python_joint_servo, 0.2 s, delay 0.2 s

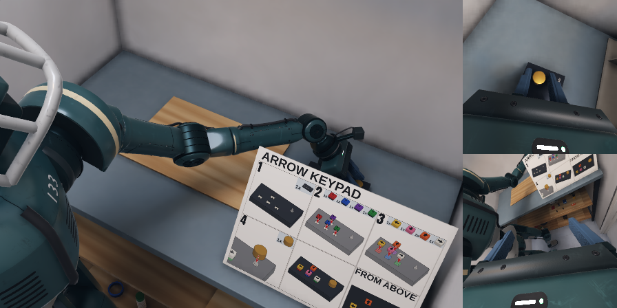R joints 38 72 -16 119 -47 81 -25, 344 -204 1179, -5 83 -55, 92 -17 -35, 110. L joints 30 38 12 46 53 -53 136, 574 597 848, 69 0 -72, -1 -100 -1, 33. Torso joints 452. Base. Camera 491 -307 1852, -19 65 -73, 95 30 2
right.servo_j([0.665, 1.255, -0.287, 2.070, -0.816, 1.412, -0.435])
right.gripper.move(0.110)
left.servo_j([0.519, 0.671, 0.216, 0.805, 0.932, -0.924, 2.370])
left.gripper.move(0.033)
torso.move(0.452)
base.move(0.000, 0.000, 0.000)

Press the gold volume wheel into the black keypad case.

left.servo_j([0.510, 0.688, 0.220, 0.867, 0.917, -0.967, 2.420])
